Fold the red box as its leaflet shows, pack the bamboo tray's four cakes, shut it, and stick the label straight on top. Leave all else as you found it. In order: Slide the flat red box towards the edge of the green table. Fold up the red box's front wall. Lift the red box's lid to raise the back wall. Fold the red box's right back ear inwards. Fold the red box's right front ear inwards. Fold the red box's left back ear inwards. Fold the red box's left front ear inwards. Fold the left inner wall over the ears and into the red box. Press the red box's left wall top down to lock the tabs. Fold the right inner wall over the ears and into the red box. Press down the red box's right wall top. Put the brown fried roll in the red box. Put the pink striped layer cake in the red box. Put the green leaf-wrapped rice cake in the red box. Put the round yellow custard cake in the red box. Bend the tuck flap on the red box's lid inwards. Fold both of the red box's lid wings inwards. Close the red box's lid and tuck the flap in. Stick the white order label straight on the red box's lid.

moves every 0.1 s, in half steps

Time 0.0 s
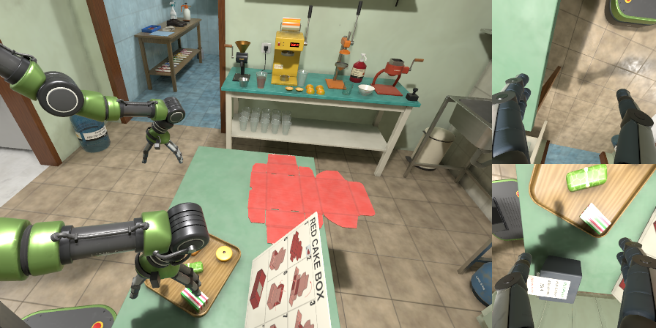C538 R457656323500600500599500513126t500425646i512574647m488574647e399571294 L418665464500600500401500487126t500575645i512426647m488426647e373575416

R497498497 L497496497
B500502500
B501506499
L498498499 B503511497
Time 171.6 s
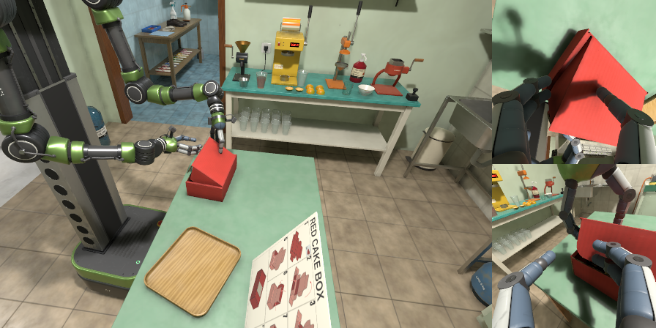C538 R450659485587524543544500410055t500463646i512536647m488534646e333616417 L474659484499598480534482408068t500543646i512458647m488458647e384615527

R529526488520502456500 L498502499503500499500
R516526491517502462500m500503501 L498508499510500497500t500499499
R500524494513502473500m500504501 L498514499514500497500
R490518498m500505501 L498518499519500497500
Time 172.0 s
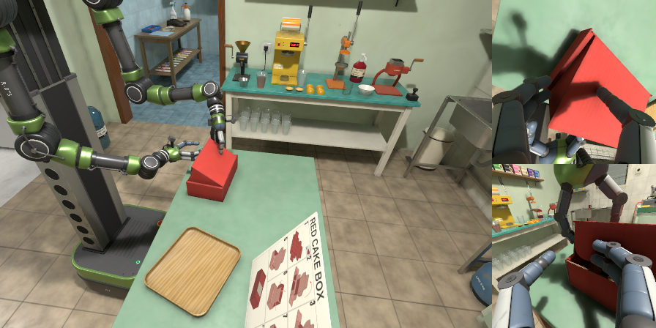C538 R453663484590503543543500410054t500463646i512536647m488533646e339617420 L475660484500599484534485407069t500544645i512458647m488458647e384615526

R489510500 L497520497519500495500
R491504501501500496500m500507501 L497522497521500496500
L496520499517500496500t500498501
Rm500507501
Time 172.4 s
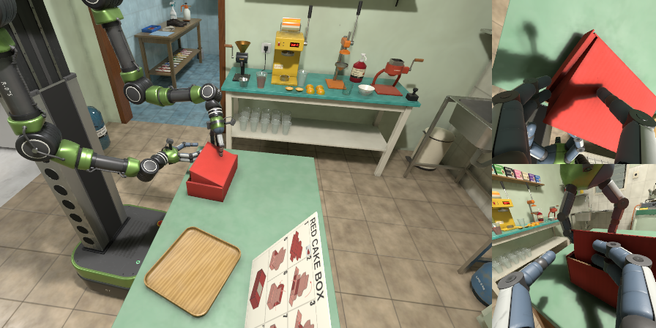C538 R451664484591501543543500409055t500463646i512536647m488534646e340617420 L475662483503600493534492406069t500544645i512458647m488458647e384615526

R488494502m500507501 L497514501512500498500
R470492505 L496516499513500499500t500498501
R447484494m500507501 L496518499518500499500
R425478472 L496520499520500497500
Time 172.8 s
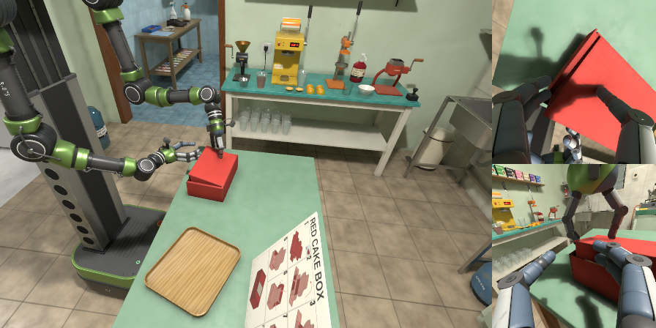C538 R447663484591501542542500409058t500463646i512536647m488540647e337617419 L475664483504600498534497406068t500543646i512458647m488458647e384615525

R418468441m500498500 L496520499523500496500
R425456412m500496499 L497520497523500496500t500498500
R447458416 L498518499519500497500
R469470442 L498512499
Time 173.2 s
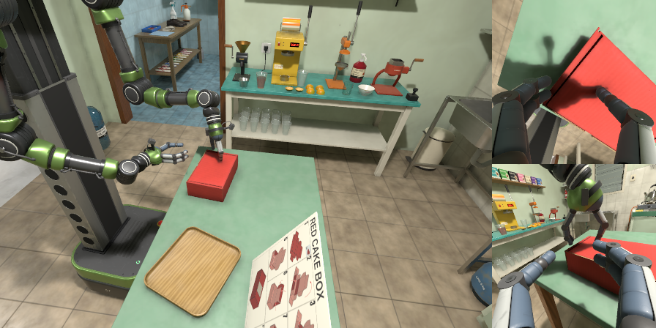C538 R436657472590501543543500410056t500463646i512536647m488537647e322614416 L474666483506599509534506406068t500542646i512458647m488458647e384615524

Rm500499500 L499494502
R495494491m500499500 L499468504
L495432513
L490394526t500501500
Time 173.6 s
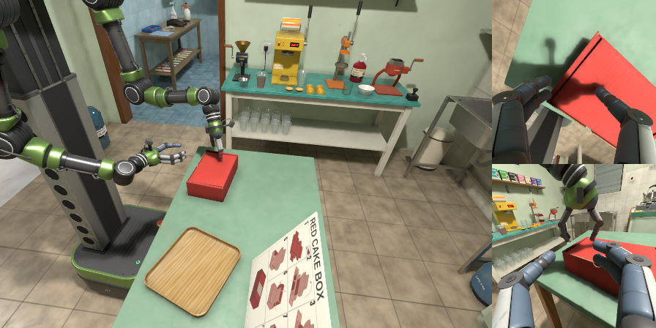C538 R436656470590501543543500410056t500463646i512536647m488536646e319613417 L474661484506599510534508406066t500541646i512458647m488458647e384615524

L486396531
L486426525
L492464514t500501500
hold
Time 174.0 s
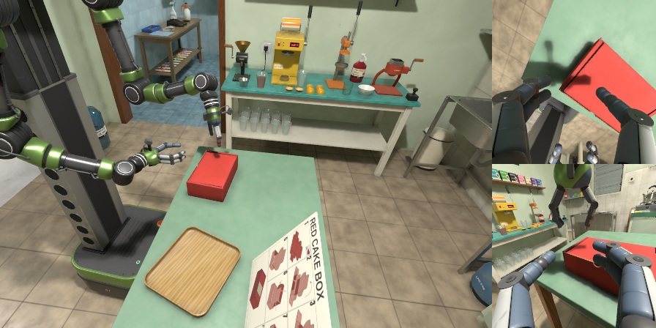C538 R435656470590501543543500410056t500463646i512536647m488536646e319613417 L473650487506599510534508406068t500542646i512458647m488458647e384615524

L499496502
hold
Rt500501500i500499500m500499500
R498504473500508489500t500509500i500491500m500491500
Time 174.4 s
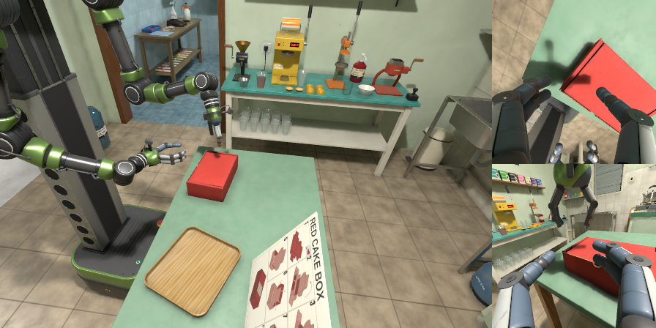C538 R435656470590500543543500410055t500464646i512535647m488536647e319613417 L473650487506599511534508406068t500543646i512458647m488458647e384615524

R501514434498520473500t500512500i500488500m500488500
R502524393497532458500t500512500i500488500m500488500
R503528370494540450500t500505500i500496500m500496500
R503530359490546449500t500510497i500493498m500493498
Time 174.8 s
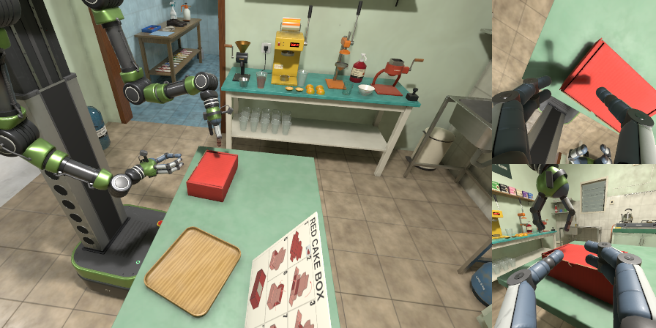C538 R436659455594482529528492404032t500476646i512524647m488524647e320614421 L473650487506599511534508406068t500543646i512458647m488458647e384615524

R501530356487548452500t500504500i500496500m500496500
R500530354485550457500t500503500i500496500m500496500
R499528351481550462500t500502500i500498500m500498500
R496526348478548470500t500515494i500489496m500489496
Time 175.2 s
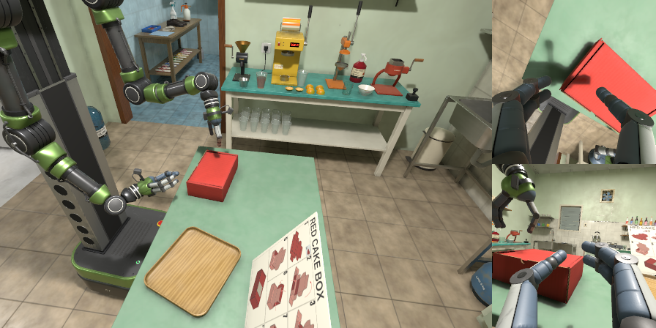C538 R437664432592462508500480402021t500481645i512519646m488520646e329616425 L473650487506599510534508406068t500543646i512458647m488458647e384615524

R493522344473546476500t500499500i500500501m500501500
R490518343468542483500t500505498i500496499m500496499
R486514341464538492500t500492503i500504502m500504502
R482512340461534500500
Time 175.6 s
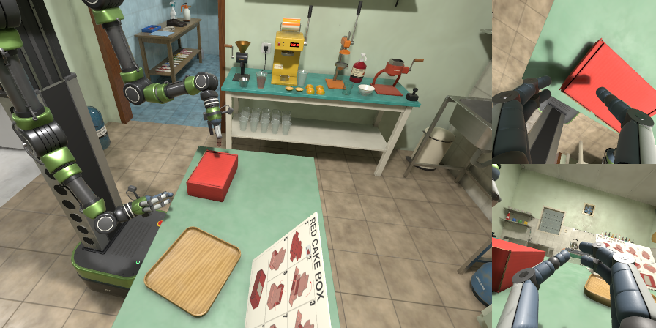C538 R435666408589454496478465409016t500484644i512517646m488517645e339617425 L473650487506599510534508406068t500543646i512458647m488458647e384615524

R478510340458530507500
R474508339458524513500
R473506336458520518500
R471502335459516522500
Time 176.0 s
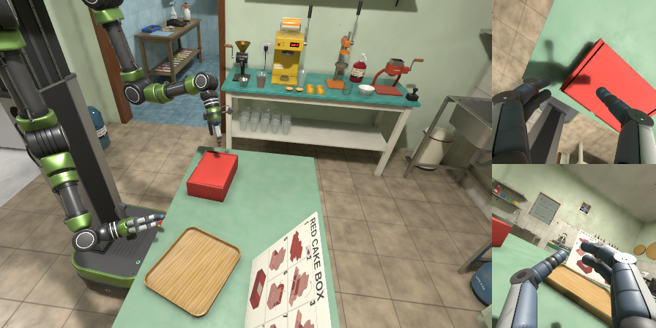C538 R432668384591458494470445422022t500480645i512518646m488519646e344617422 L473650487506599510534508406068t500543646i512458647m488458647e384615524

R471500335459512527500
R468498337460510531500
R468498337459510533500
R467498340459510533500
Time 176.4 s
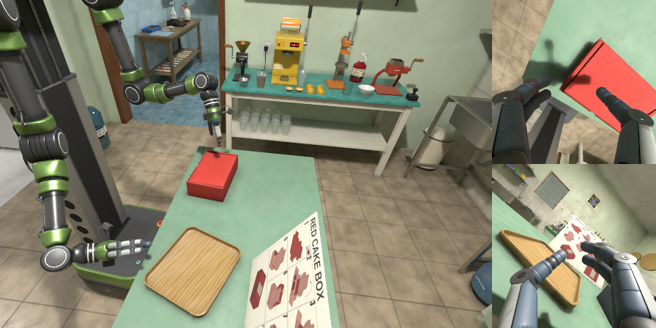C538 R428668359596471497476425438022t500480645i512518646m488519646e348617414 L473650487506599511534508406068t500543646i512458647m488458647e384615524

R467498340458510535500
R469496341458510535500
R471494342457510537500
R474494343457512537500
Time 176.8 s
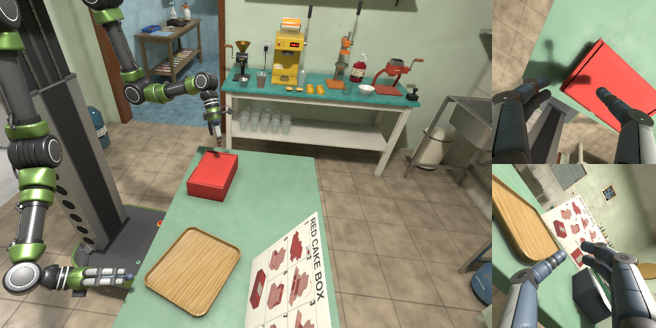C538 R423668335599489497488410457022t500480645i512518646m488519646e349615403 L473650487506599511534508406068t500543646i512458647m488458647e384615524

R475494346457512537500
R478494345457512537500
R480492346457512539500
R482490344457512539500
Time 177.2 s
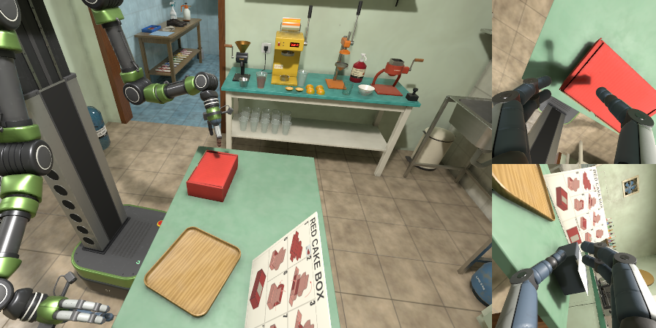C538 R420668311599507492505402479022t500480645i512518646m488519646e351611390 L473650487506599511534508406068t500543646i512458647m488458647e384615524

R486490346457512539500
R490488375464510531500
R493492420477508521500
hold
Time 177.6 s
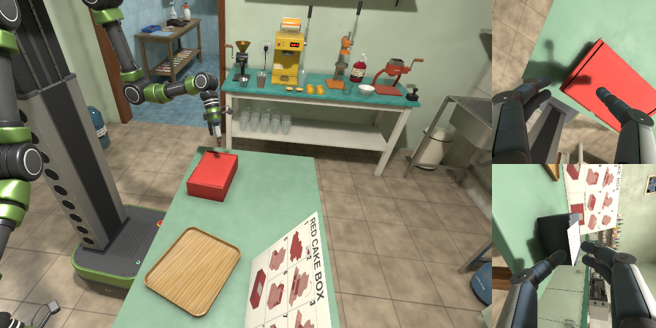C538 R419668292597520485519402496022t500480645i512518646m488519646e353606379 L473650487506599511534508406068t500543646i512458647m488458647e384615524

hold
hold
hold
hold
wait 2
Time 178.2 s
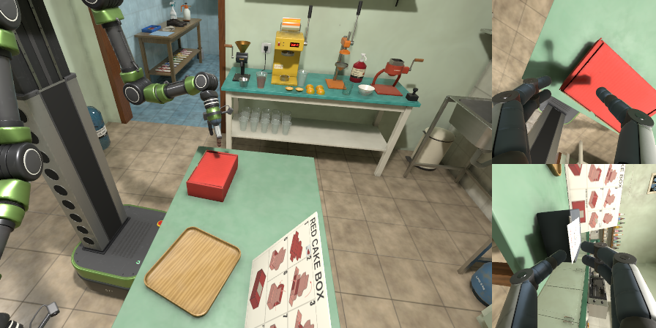C538 R419668291596521484521402497022t500480645i512518646m488519646e353606378 L473650487506599511534508406068t500543646i512458647m488458647e384615524

R499496504
hold
hold
hold
R499500502
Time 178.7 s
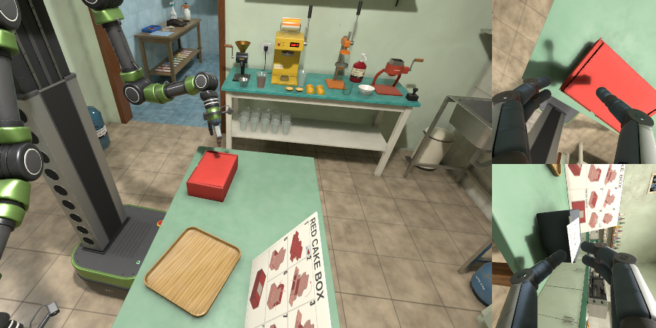C538 R419667291596521484521402497022t500480645i512518646m488519646e353606378 L473650487506599511534508406068t500543646i512458647m488458647e384615524

R497508503
R499518504
R517518500
R538512498
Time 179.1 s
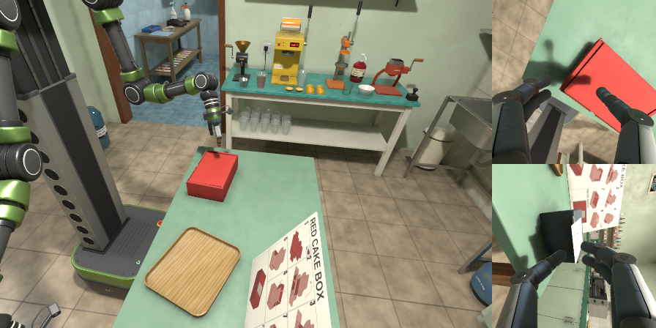C538 R419670291596521484520402497022t500480645i512518646m488519646e354605377 L473650487506599511534508406068t500543646i512458647m488458647e384615524

R548504493
R547500495
R536498495
R527498498
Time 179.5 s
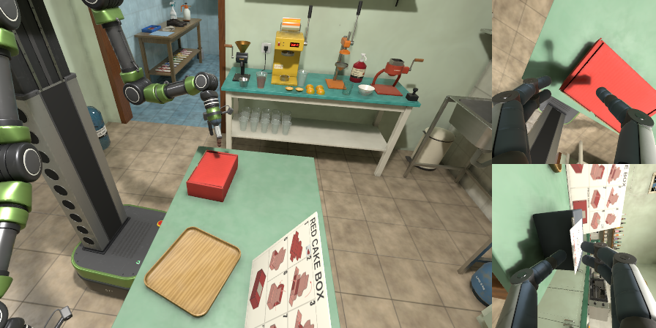C538 R426670290596521484520402497022t500480645i512518646m488519646e357603374 L473650487506599511534508406068t500543646i512458647m488458647e384615524

hold
R506496500
hold
hold
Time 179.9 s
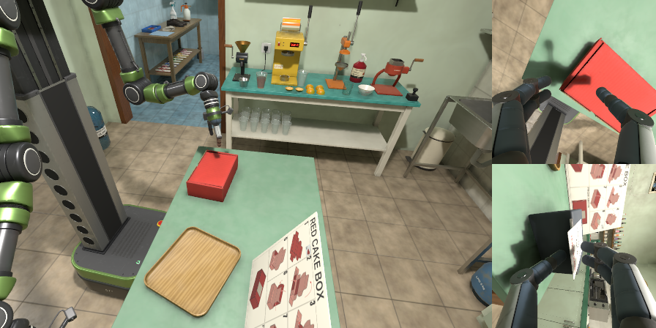C538 R428670290596521484520402497022t500480645i512518646m488519646e358602373 L473650487506599511534508406068t500543646i512458647m488458647e384615524

hold
R499496502t500504500i500495500m500496500
R499494502
R497492503t500504500i500495500m500496500
R497492503t500504500i500495500m500496500
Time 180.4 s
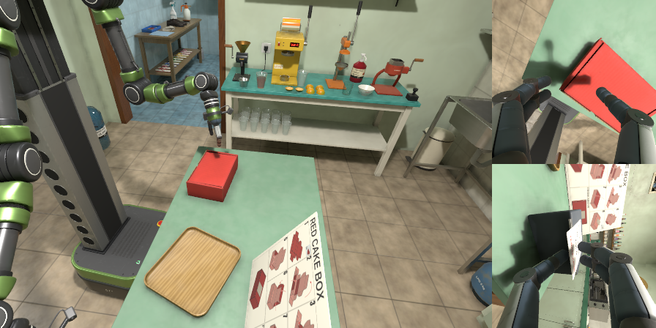C538 R428670290596521484520402497014t500484645i512514647m488515646e358602373 L473650487506599511534508406068t500543646i512458647m488458647e384615524

R495492502t500504500i500495500m500496500
R495492502t500504500i500495500m500496500
R495494502t500504500i500495500m500496500
R494496504t500504500i500495500m500496500
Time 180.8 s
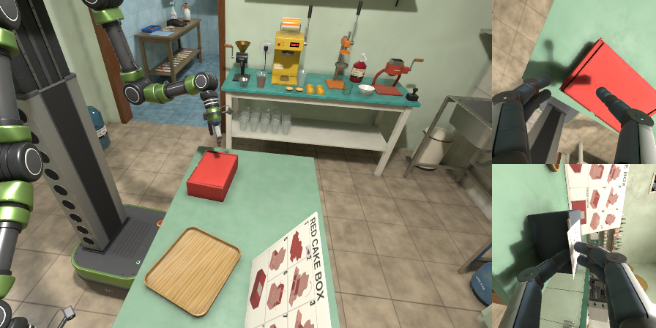C538 R428669290596521484521402497004t500489645i512508647m488511646e358603374 L473650487506599511534508406068t500543646i512458647m488458647e384615524

Rt500504500i500495500m500496500
Rt500504500m500496500
Rt500505500i500499499m500496500
R497498501t500506497i500494497m500497498
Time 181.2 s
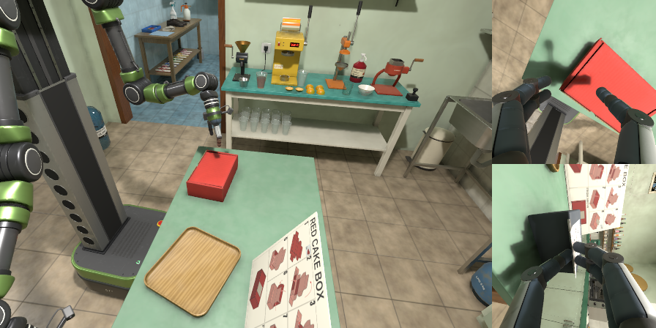C538 R427669290596521484520402497000t500492646i512507647m488507647e357603374 L473650487506599511534508406068t500543646i512458647m488458647e384615524

Rt500517490i500484492m500488494
Rt500527482i500475486m500479488
Rt500529480i500473485m500477487
R497496503i500473485 Lt500496500i500504500m500504500
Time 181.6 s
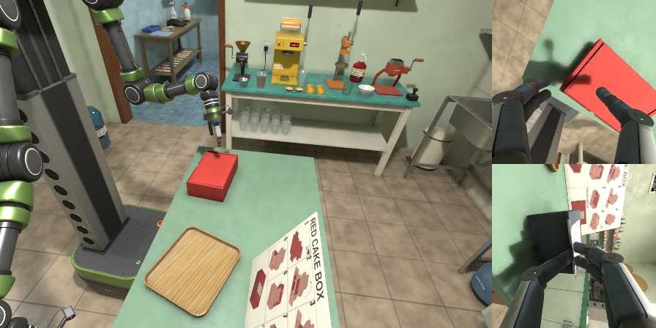C538 R428669290597521484520402497000t500494644i512505646m488506645e357603374 L473650487506599511534508406068t500543646i512458647m488458647e384615524

R497486501t500527482 Lt500488500i500512500m500512500
R501474503 Lt500488500i500512500m500512500
R506454500 Lt500488500i500512500m500512500
R513438499 Lt500489500i500512500m500512500
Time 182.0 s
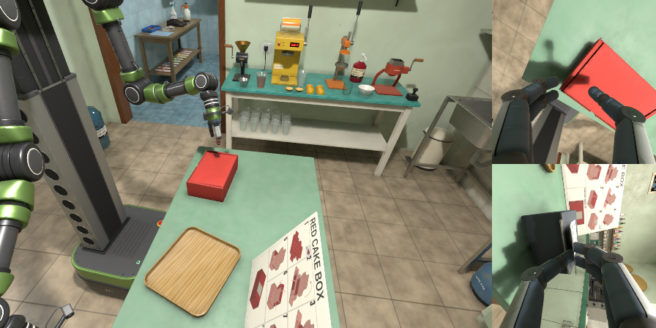C538 R428666290596521484521402496000t500494644i512505646m488505645e357604375 L473650487506599511534508406041t500529646i512472647m488471647e384615524

R520420497 Lt500495499i500504499m500504499
R527408498 Lt500485495i500512497m500512497
R526398500 Lt500497499i500502499m500502499
R522392500 Lt500488497i500510498m500510498
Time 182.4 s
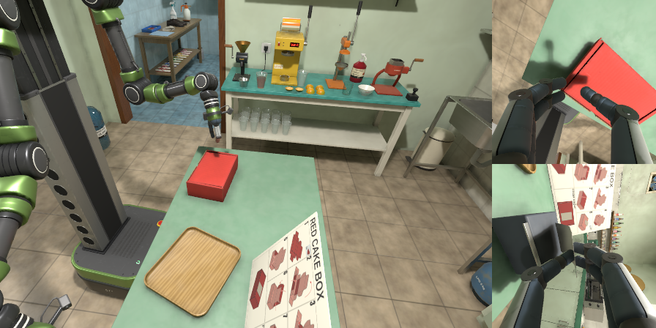C538 R432652289596521483521402497000t500494644i512505646m488505645e358606379 L473650487506599511534508406022t500519643i512480645m488480645e384615524

R515390500 Lt500504503i500499502m500499502
R512396509500500500500 L498498499501504498500t500496500i500503500m500503500
R520420553501498503500 L500498483498520495500t500506502i500496501m500497501
R536446603500494504500 L503500467496540490500i500497501m500498501
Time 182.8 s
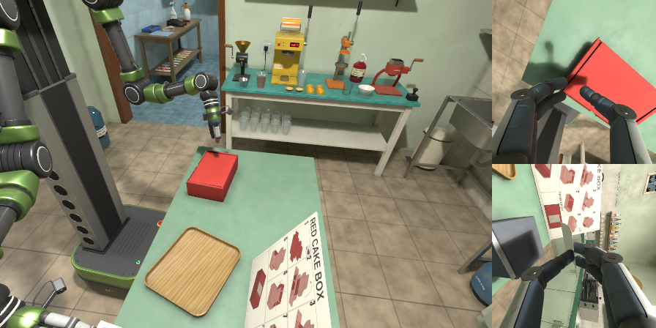C538 R435638292596522484522402496000t500494644i512505646m488505645e358607381 L473650486508599510530508405021t500519645i512481646m488481646e384615524

R549468647501492507500 L505500450491556484500i500497501
R556476667501490509500 L507500445490566481500
R558480674501490509500 L506500442491568479500
R557480676501490509500 L506500442491568479500
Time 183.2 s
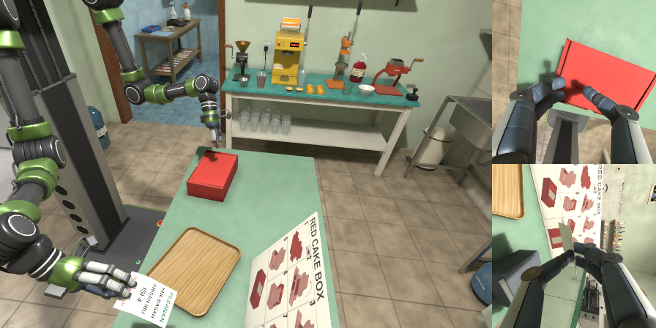C538 R444634316596527488527404497000t500494644i512505646m488505645e357613397 L474650477519598502497502400025t500522645i512479647m488479647e385615523

R555480675501490509500 L505500439489568478500
R555480675501490509500 L505500439489568478500
R555480675501492509500 L507500440489568478500
R554480677501490509500 L507502440489568478500
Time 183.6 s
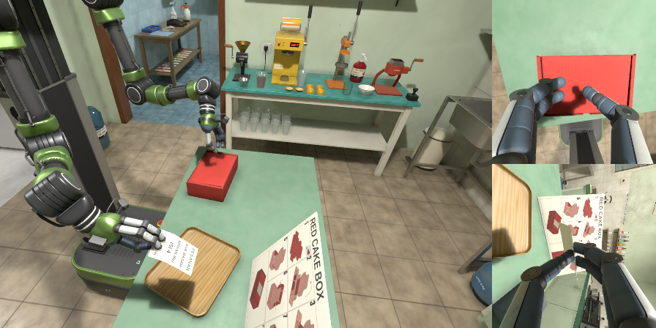C538 R452632343594532492532405498000t500494644i512505646m488505645e353616411 L476650468528595488462500407026t500522645i512479647m488479647e387614522

R554480677501490507500t500526483 L507502440489568478500
R552482676500490506500 L507502440489570478500
R550484677500490504500 L507500440487570478500
R545484678499490504500 L507500440487570478500
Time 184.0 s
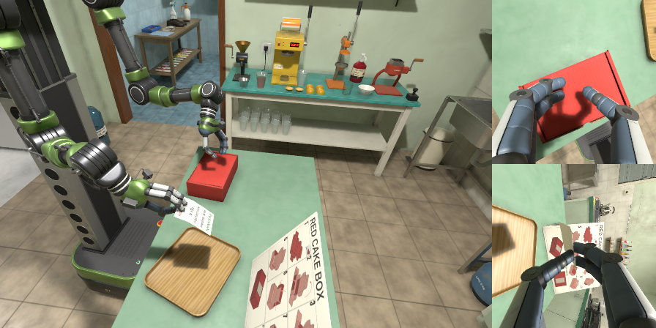C538 R461630370593536496536407499000t500494644i512505646m488505645e348617419 L477651458532591472432501427026t500522645i512479647m488479647e392613520

R538484679499490497500 L507498440487568478500
R529486680496490488500 L507500440487568478500
R513492678498492473500 L507500440487568478500
R496494666500492463500 L506498442487564478500
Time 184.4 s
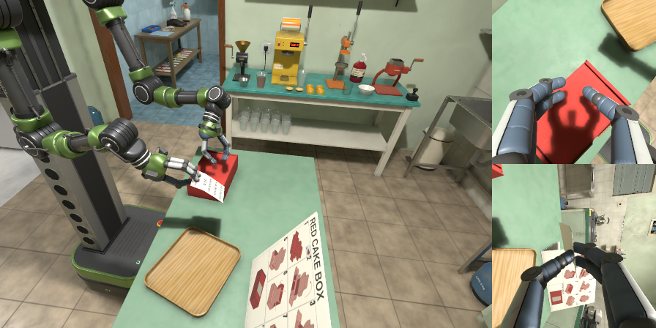C538 R466628397595530499530405502000t500494644i512505646m488505645e340617423 L479651448529585455411507455026t500522645i512479647m488479647e398611516

R489494620500494468500 L504498458491548484500
R489496571
R493496529 L500498489
hold
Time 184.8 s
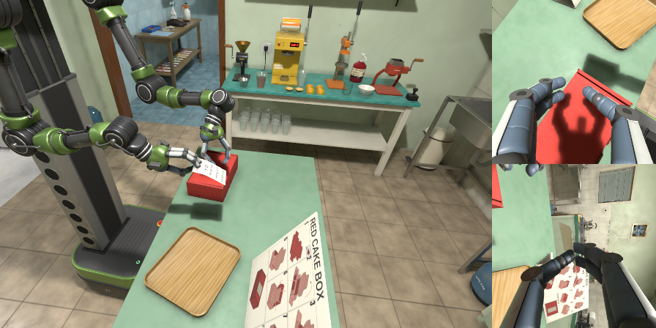C538 R464627409598519501519402503000t500494644i512505646m488505645e330616425 L479651444526582448405511470026t500522645i512479647m488479647e403609514

R499500504501498498500t500525484i500474484m500478487
hold
hold
hold
hold
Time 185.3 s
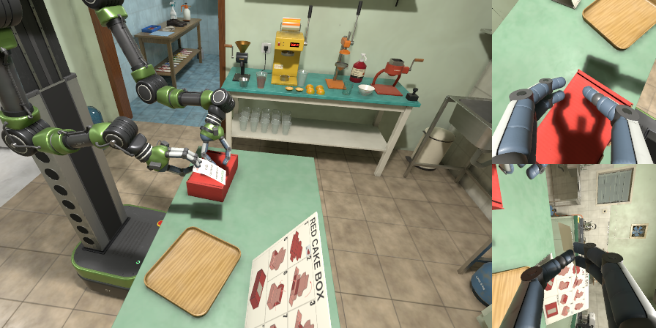C538 R464627409598518502518402502000t500494644i512505646m488505645e329616425 L479651444526582448405511471026t500522645i512479647m488479647e403608514

R498498499 L497498503
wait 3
L499500502
B500506497
B501516493
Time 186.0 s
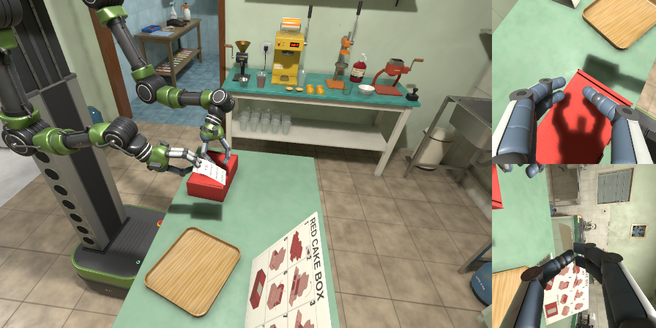C538 R464627409598518502518402502000t500494644i512505646m488505645e329616425 L479651444526582448405511471026t500522645i512479647m488479647e403609514

B502528487
B503539482
B503549477
B504558473
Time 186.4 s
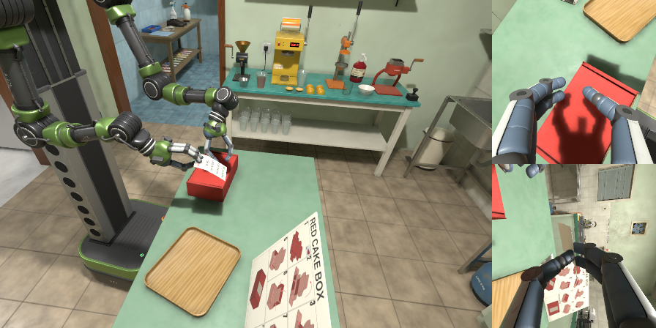C538 R465627417598518497518402502000t500494644i512505646m488505645e331616440 L481651451523582447404511475026t500522645i512479647m488479647e409609525

B504563471
B505567469
R498500499 B505569468
B506569467
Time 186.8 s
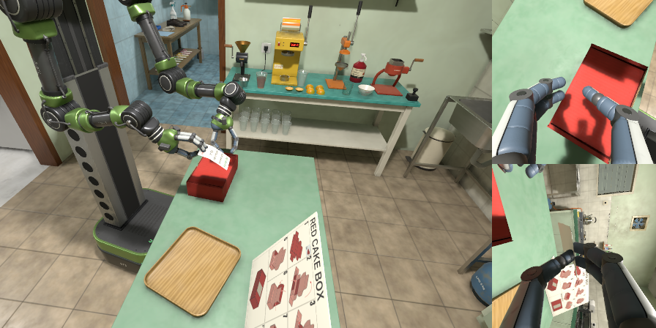C538 R466627432598518489518402500000t500494644i512505646m488505645e335616467 L486651465518582445402511484026t500522645i512479647m488479647e420608545

B505566468
B505562471
B504556474
B503548478
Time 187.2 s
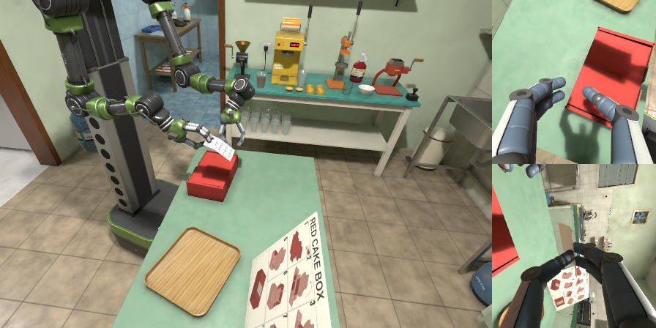C538 R470627447596518480518402499000t500494644i512505646m488505645e342616492 L492651478513582444401511492026t500522645i512479647m488479647e433608562

B502538482
B502527487
B501515492
hold
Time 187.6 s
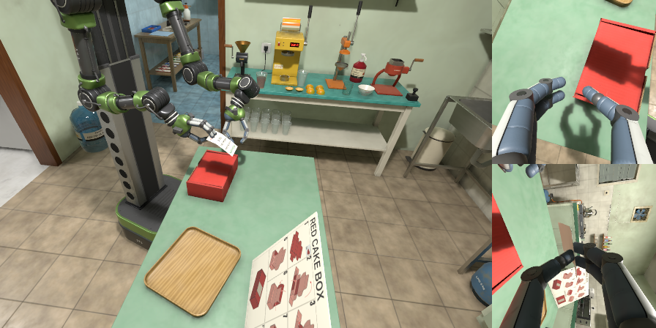C538 R472627454595518476518402498000t500494644i512505646m488505645e345616504 L495651484511581443401511496026t500522645i512479647m488479647e440609570

L495498496
Rt500524485i500473483m500477486
hold
hold
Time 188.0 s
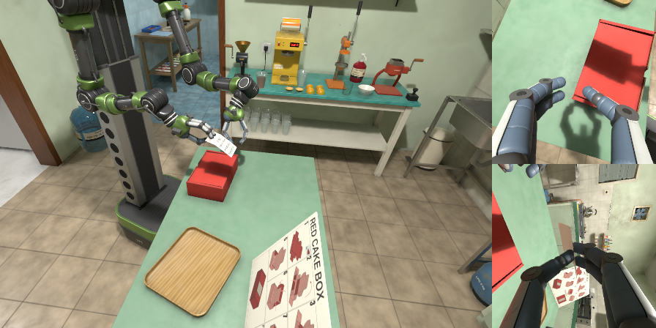C538 R471627452595518476518402497000t500494644i512504646m488505645e345616504 L494651482511582444401511496026t500522645i512479647m488479647e439609570

hold
R481544514502500505500 L478506480481526499500
R462592524504500510500 L451512455461554495500
R444634533507498514500 L430518433445576493500
